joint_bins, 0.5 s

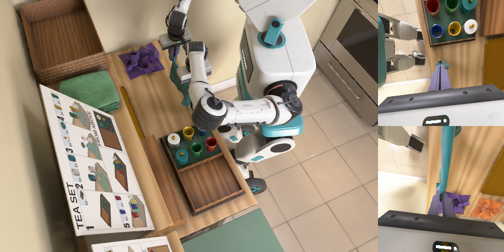R joints 123 34 -118 113 104 -82 -39, 420 -186 176, 8 -19 -98, 94 35 1, 9. L joints 113 18 -101 113 -71 79 21, 343 22 177, 0 0 -100, 94 34 0, 2. Torso joints 288. Base. Camera 435 778 1230, -5 -49 -87, -100 6 3

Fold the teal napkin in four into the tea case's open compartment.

113 123 122 125 115 137 133 10 115 128 117 129 112 117 130 0 128 128 128 128
